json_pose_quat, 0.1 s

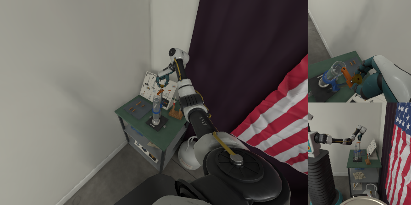R 565 -454 387, 0 0 -100, 68 74 0, 20, tips 16 30 124, 24 66 125, 6 64 125, -10 43 56, -22 42 51. Base. Head -33 42. Camera 63 -52 799, 62 -41 -67, -55 -84 0
{"arm": {"position": [0.565, -0.454, 0.387], "rotation": [0.001, 0.363, 0.932, 0.001], "gripper": 0.020, "thumb": [0.016, 0.030, 0.124], "index": [0.024, 0.066, 0.125], "middle": [0.006, 0.064, 0.125], "ring": [-0.010, 0.043, 0.056], "little": [-0.022, 0.042, 0.051]}, "base": [0.000, 0.000, 0.000], "head": [-0.582, 0.733]}

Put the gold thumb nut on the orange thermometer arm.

{"arm": {"rotation": [0.002, 0.363, 0.932, 0.007], "gripper": 0.005, "thumb": [0.016, 0.047, 0.119], "index": [0.023, 0.058, 0.123], "middle": [0.006, 0.054, 0.121], "little": [-0.021, 0.042, 0.051]}}
